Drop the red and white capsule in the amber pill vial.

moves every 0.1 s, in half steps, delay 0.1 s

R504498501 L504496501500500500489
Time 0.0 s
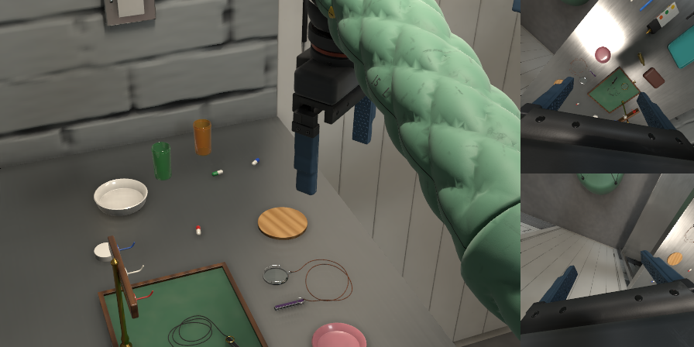C535 R604614532500600500443500418110e685576627 L520619427500600500443500418110e564590312

L496504512500506500500
L485516529500514500479
L471532549500520500500
L459542564500522500489
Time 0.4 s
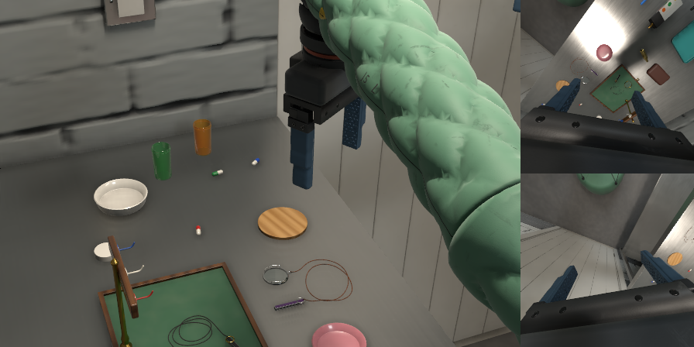C535 R604614532500600500443500418110e685576627 L516623433500600500436500423089e561587316

L454548572500522500500e456454571
L453550576501522502490
L455550576501524502500
L456548573501524502489
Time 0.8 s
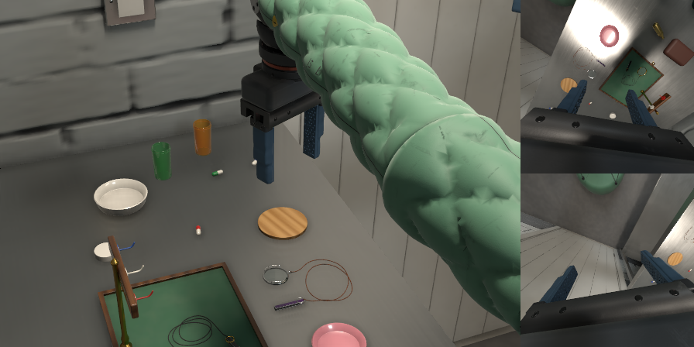C535 R604614532500600500443500418110e685576627 L506634448501600500425500434068e552579330

R504496499 L453548576501522502500e450478592
L453548576501522502489e453480594
L451550577501522502500e454486597
L453548575503522501489e456496597
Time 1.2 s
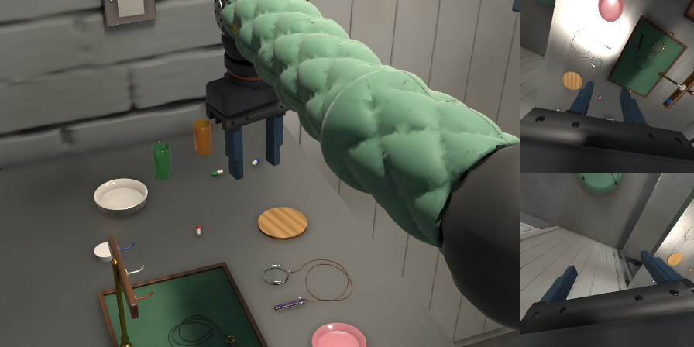C535 R604614532500600500443500418110e685575627 L495645463500600499415500447046e543575347

L454548574503522501500e457504599
L454548574501522502493e459508600
L456550571501522502500e460516602
L456554571501522502500e462526601
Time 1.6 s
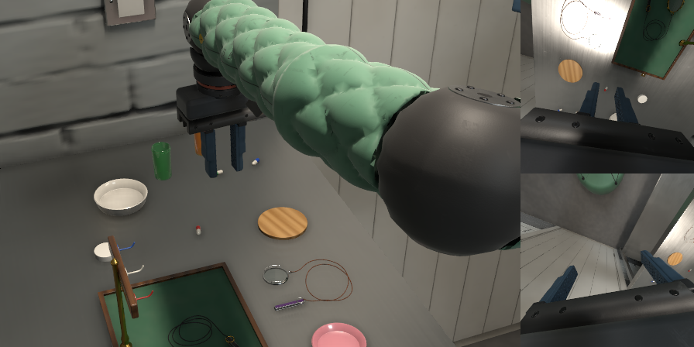C535 R604614532500600500443500418110e685575627 L485656479500600500408500462028e535576365

L461564563501522502500e466532595
L467576555501522502500e470538587
L476580540501524502500e475540573
L485576524503522501500e479544554
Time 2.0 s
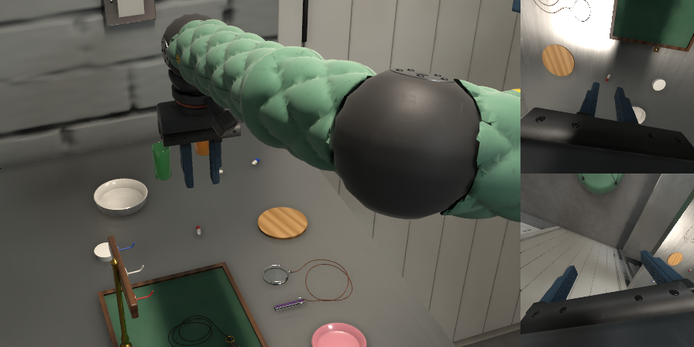C535 R604614532500600500443500418110e685575627 L477672490500600499403500478028e530582380

L493566511503522501500
L499550504500522500500
L503528501500518500500
hold
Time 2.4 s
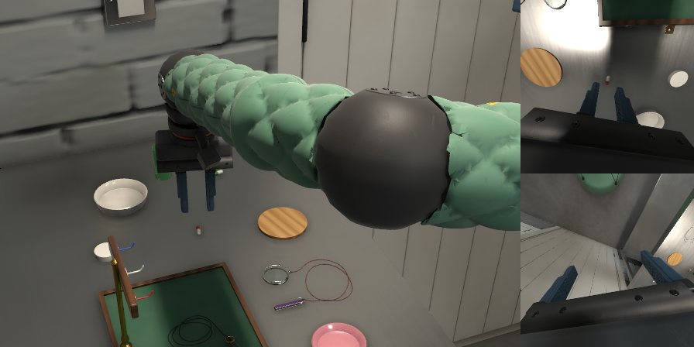C535 R604613532500600500443500418110e685575627 L476684492501600500400501492028e528588383

hold
hold
hold
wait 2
L506494498
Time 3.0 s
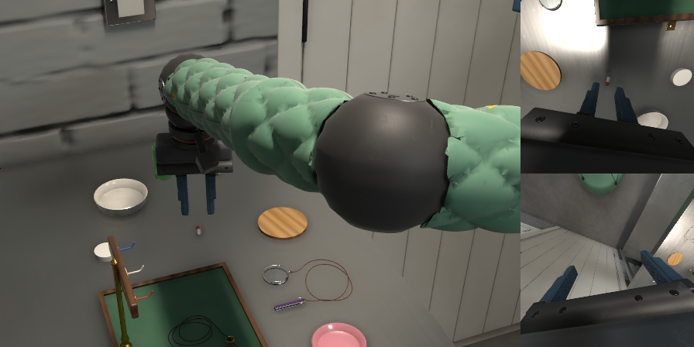C535 R604614532500600500443500418110e685575627 L476684492500600500400500493028e528588383

hold
hold
hold
L501514502501498502497
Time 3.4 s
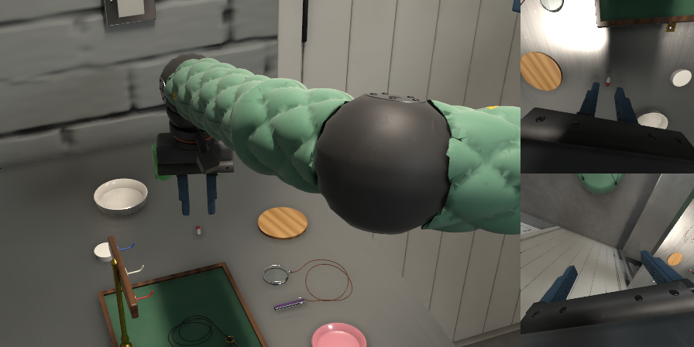C535 R604614532500600500443500418110e685575627 L476683491500600500400500493028e528588382

L499532503499496503500
L499540503498494501500e491524533
L501534502500494500497e492518531
L502524499
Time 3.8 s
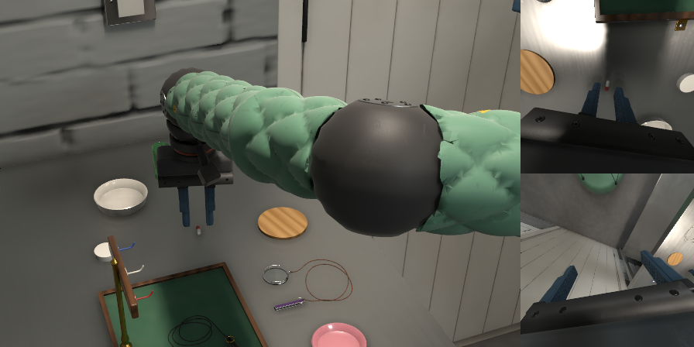C535 R604614532500600500443500418110e685575627 L475691492500600499401500489022e527591385

L504516499501498502497
L504506501
L504500499500498500500
L502496499
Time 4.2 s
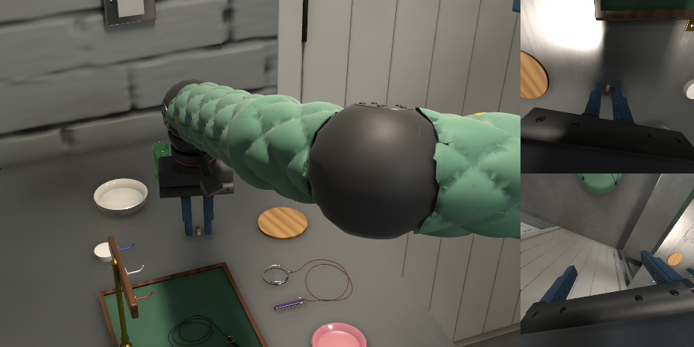C535 R604613532500600500443500418110e685575627 L476694492500600500401500488019e527592385

L502496499500500500497
L503496501
L503496501500500500497
hold
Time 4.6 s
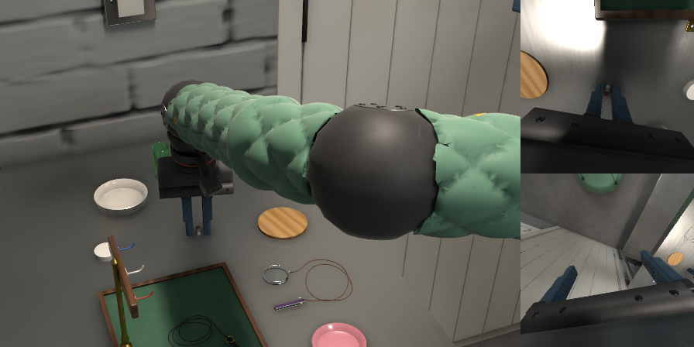C535 R604614532500600500443500418110e685575627 L475694492500600500401500488013e527592385

L504496499500500500497
hold
L502496499500500500497
hold
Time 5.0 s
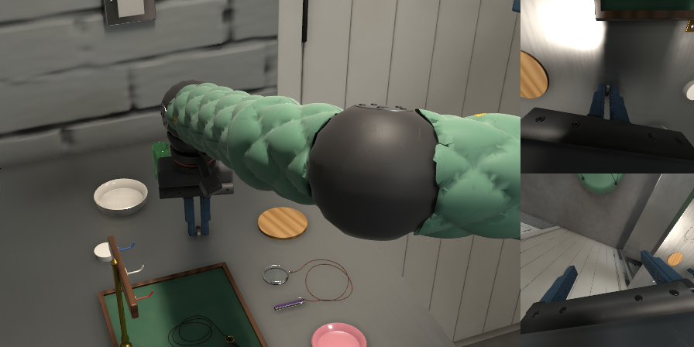C535 R604614532500600500443500418110e685575627 L475694492500600500401500488007e527592385

L503494501
L503482501
L503466501
L504448505
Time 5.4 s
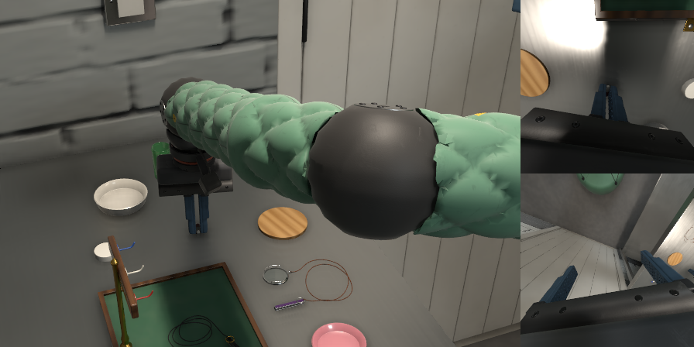C535 R604614532500600500443500418110e685575627 L475691492500600500401500488007e527591384

L503438509e502478518
L503432520
L502432529
L503446533
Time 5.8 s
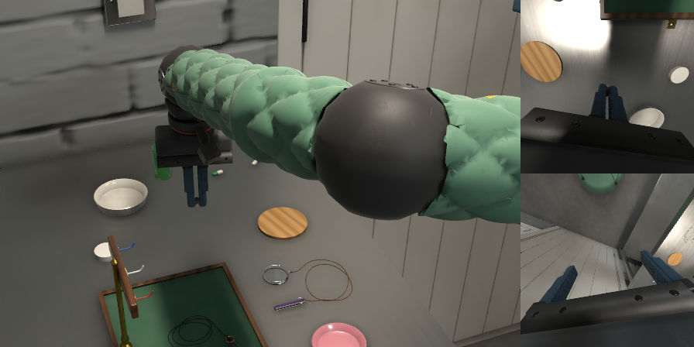C535 R604613532500600500443500418110e685575627 L475678496500600500401500488007e528585386

L502460529
L502478516
L501490504
hold
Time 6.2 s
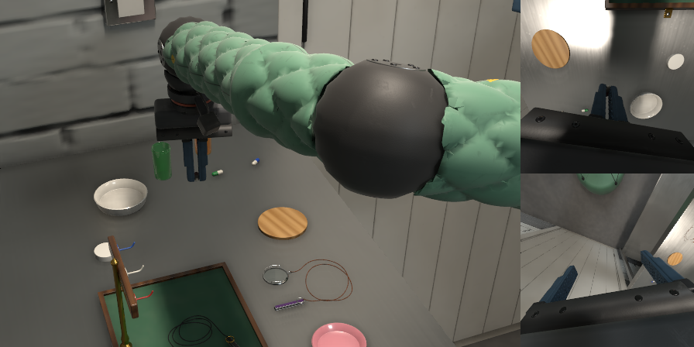C535 R604614532500600500443500418110e685575627 L475673500500600500401500488007e528584388

hold
hold
hold
L505496502
hold
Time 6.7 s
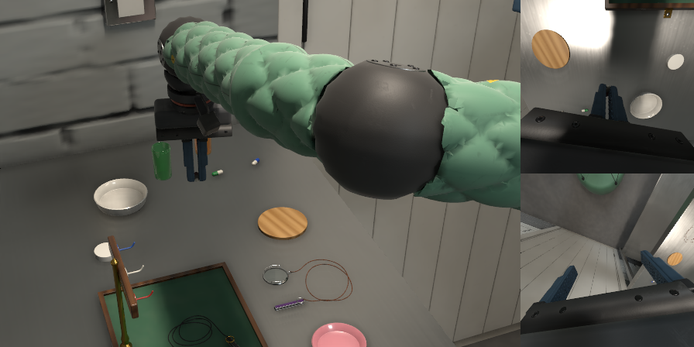C535 R604614532500600500443500418110e685575627 L475673500500600500401500488007e528584388

hold
L503496501
hold
hold
L503496520
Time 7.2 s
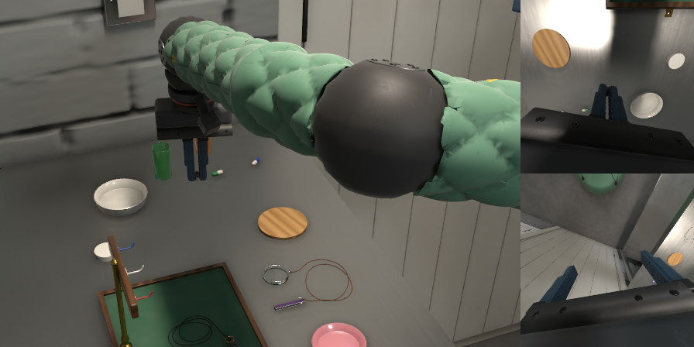C535 R604614532500600500443500418110e685575627 L475673500500600500401500488007e528584389

L501496544e493506564
L502498570e493506587
R503498503 L500496583
L501496591
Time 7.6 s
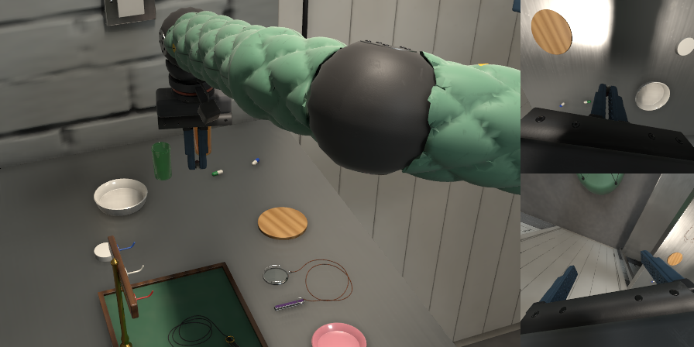C535 R604614532500600500443500418110e685575627 L475673513500600500401500488007e527584401

L502496593
L502496595e503524614
L502496593e508522616
L502500595e511528619
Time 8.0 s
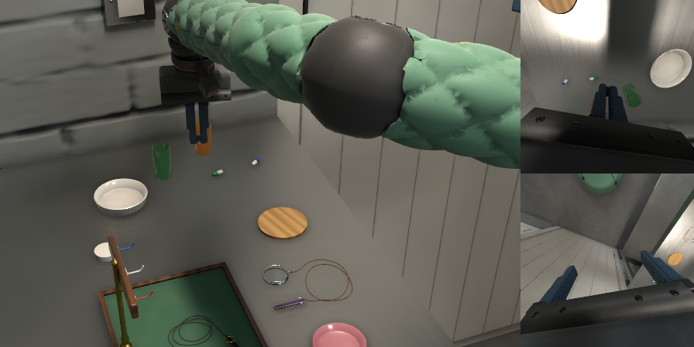C535 R604614532500600500443500418110e685575627 L474673533500600500401500488007e527586421

R504498499 L501506585
L501510572
R501498497 L500516553
L501514533501500502500
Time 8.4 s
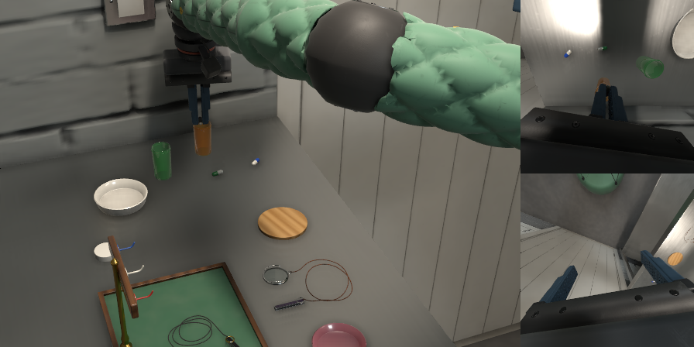C535 R604614533500600500443500418110e685575627 L474676548500600499401500488007e529591437

L502512516
L500502506
hold
L502496499
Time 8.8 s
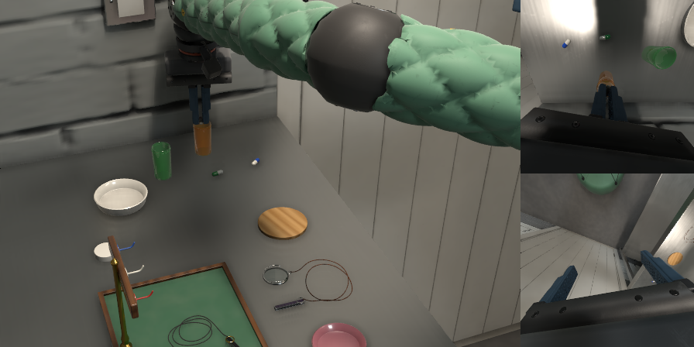C535 R604614533500600500443500418110e685575627 L474678551500600500401500488007e530592440

hold
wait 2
L501496496
L499496492
hold
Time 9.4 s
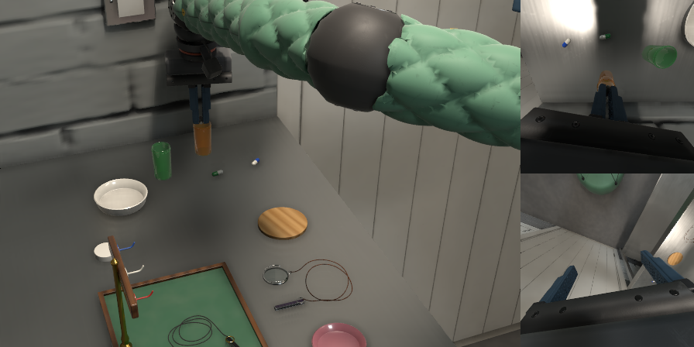C535 R604614533500600500443500418110e685575627 L473678551500600500401500488007e530592439

hold
hold
L505498502
L508498505500500500515
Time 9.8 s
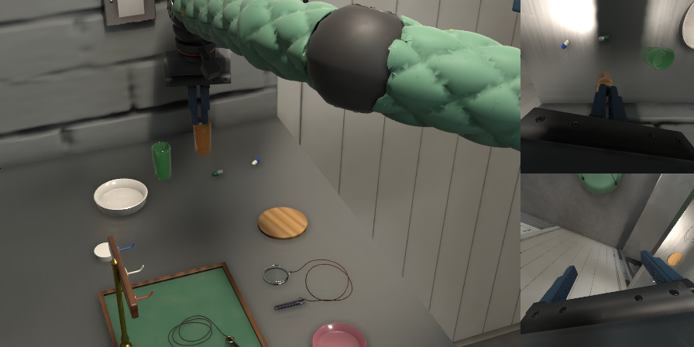C535 R604614533500600500443500418110e685575627 L473678550500600500401500488007e530592439

hold
hold
hold
hold
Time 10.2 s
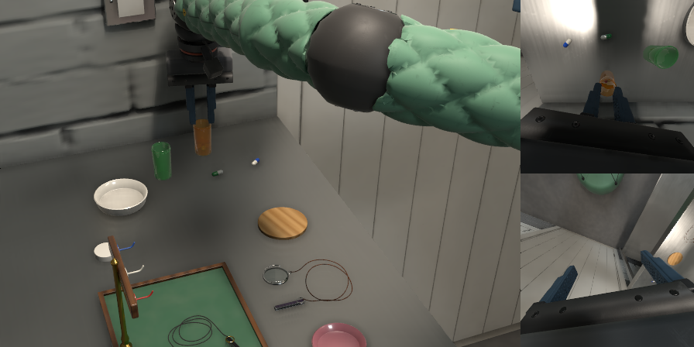C535 R604614533500600500443500418110e685575627 L474678551500600500401500488022e530593440

hold
L502494499
L502478499e507504525
L504458499500500500516e508492523
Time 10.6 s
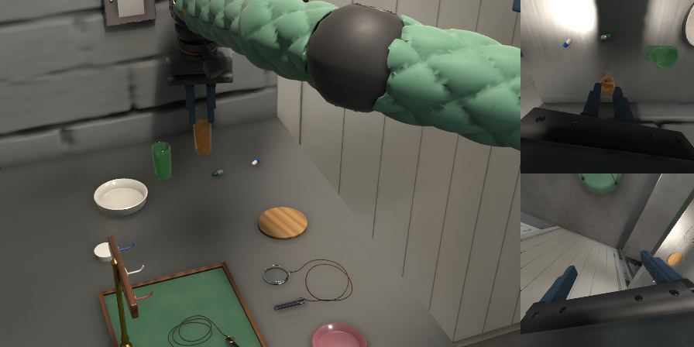C535 R604614533500600500443500418110e685575627 L474677551500600500401500488022e530591440

L505432496e508482516
L511418494500500500532
L521408488
L532414484500500500521e506468494
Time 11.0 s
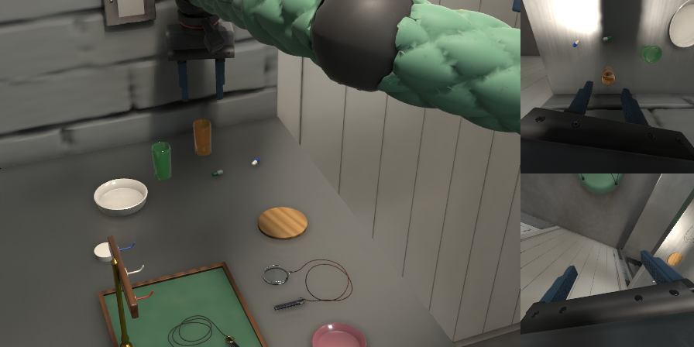C535 R604614533500600500443500418110e685575627 L476662550500600500401500488054e531583437

L536428483
L531448485
L519470489
hold
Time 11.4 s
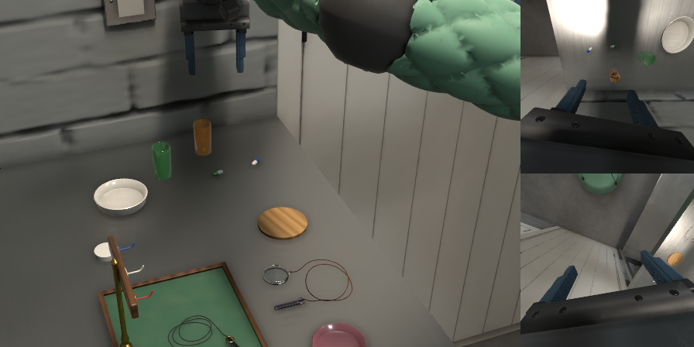C535 R604614532500600500443500418110e685575627 L482650548499600500401499488070e532576431

hold
hold
hold
hold
L504496499
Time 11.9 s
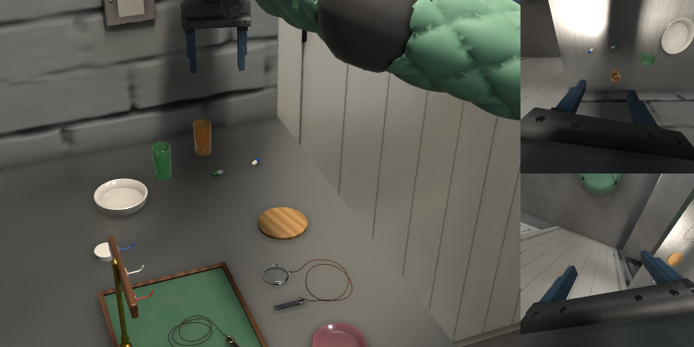C535 R604614533500600500443500418110e685575627 L482651548500600500401500488070e532576431

L504496499
hold
hold
hold
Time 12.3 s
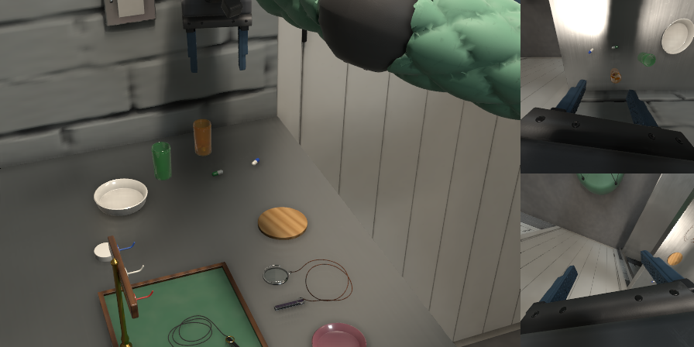C535 R604614533500600500443500418110e685575627 L482651548500600500401500488070e532576431

hold
hold
hold
hold
